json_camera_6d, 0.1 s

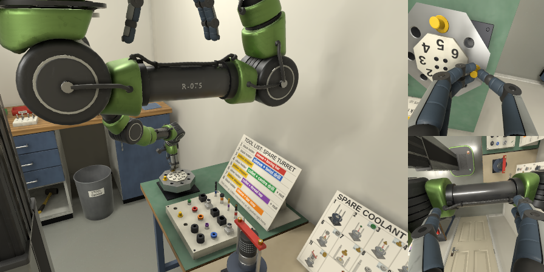R -52 -174 466, 0 92 39, 90 -17 41, 126, tips 0 -75 146, 12 74 147, -12 74 147. L -172 169 1512, 3 94 34, -52 -27 81, 1, tips 0 10 145, 12 -8 146, -12 -9 146. Base. Camera 1639, 0 -92 -39
{"right": {"position": [-0.052, -0.174, 0.466], "rotation": [-0.442, -0.352, 0.825, 0.897, -0.172, 0.407], "gripper": 0.126, "thumb": [0.000, -0.075, 0.146], "index": [0.012, 0.074, 0.147], "middle": [-0.012, 0.074, 0.147]}, "left": {"position": [-0.172, 0.169, 1.512], "rotation": [-0.851, 0.198, -0.486, -0.524, -0.275, 0.806], "gripper": 0.001, "thumb": [0.000, 0.010, 0.145], "index": [0.012, -0.008, 0.146], "middle": [-0.012, -0.009, 0.146]}, "base": [0.000, 0.000, 0.000]}

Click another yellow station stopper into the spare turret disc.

{"right": {"position": [-0.052, -0.174, 0.466], "rotation": [-0.442, -0.352, 0.825, 0.897, -0.172, 0.407], "gripper": 0.126, "thumb": [0.000, -0.075, 0.146], "index": [0.012, 0.074, 0.147], "middle": [-0.012, 0.074, 0.147]}, "left": {"position": [-0.173, 0.180, 1.516], "rotation": [-0.851, 0.199, -0.486, -0.525, -0.275, 0.805], "gripper": 0.000, "thumb": [0.000, -0.001, 0.140], "index": [0.012, 0.002, 0.142], "middle": [-0.012, -0.001, 0.143]}, "base": [0.000, 0.000, 0.000]}
